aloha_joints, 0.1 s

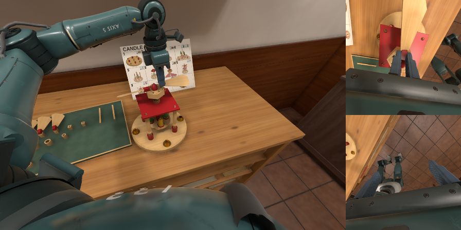R joints -16 142 43 83 -40 107 -151, 386 -286 535, 0 0 -100, 0 -100 0, 110. L joints 96 49 -85 93 -85 96 -3, 500 245 272, 4 -5 -100, -74 -68 0, 11. Torso joints 447. Base. Head 23 46. Camera 103 32 556, 64 27 -72, 39 -92 0
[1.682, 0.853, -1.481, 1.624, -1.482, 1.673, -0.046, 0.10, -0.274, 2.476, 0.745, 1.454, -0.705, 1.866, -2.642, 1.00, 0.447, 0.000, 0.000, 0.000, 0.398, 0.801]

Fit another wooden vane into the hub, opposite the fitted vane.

[1.672, 0.856, -1.487, 1.634, -1.498, 1.656, -0.019, 0.05, -0.274, 2.476, 0.745, 1.454, -0.705, 1.866, -2.642, 1.00, 0.447, 0.000, 0.000, 0.000, 0.396, 0.799]
